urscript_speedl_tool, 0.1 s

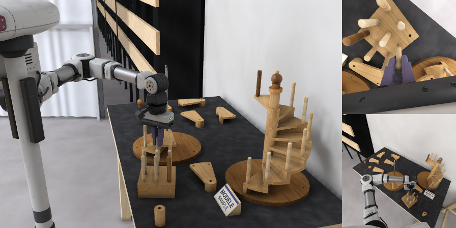R -50 580 1211, 0 100 0, -86 0 51, 12. Base. Camera 746, 0 36 93, 100 0 0

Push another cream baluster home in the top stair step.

speedl(in_tool([-0.131, 0.078, -0.137, 0.02, 0.00, -0.68]), a=5)
rq_move(254)
set_base([0.000, 0.000, 0.00])
